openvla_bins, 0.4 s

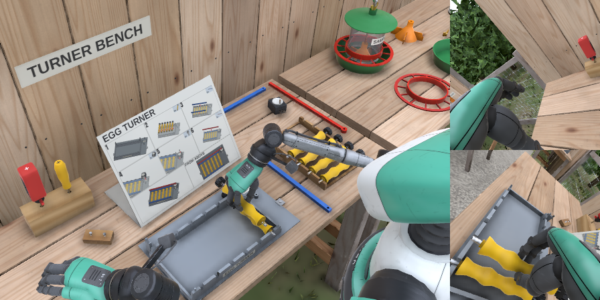R 50 151 1324, -1 71 70, -80 42 -43, 17, tips 14 28 124, 24 60 126, 6 61 125, -10 42 56, -22 42 51. L -272 261 879, -42 55 73, 84 54 8, 96, tips 15 12 123, 21 -106 124, 4 -106 125, -13 -107 122, -28 -104 102. Base. Camera 1123, 1 -72 -70

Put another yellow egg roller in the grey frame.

120 156 133 128 117 117 7 129 128 128 128 128 128 128 128 128 128 129 127 128 128 128 128 128 128 128 128 128 255 128 128 128 128 128 128 128 128 128 128 128 128 128 128 128 128 128 128
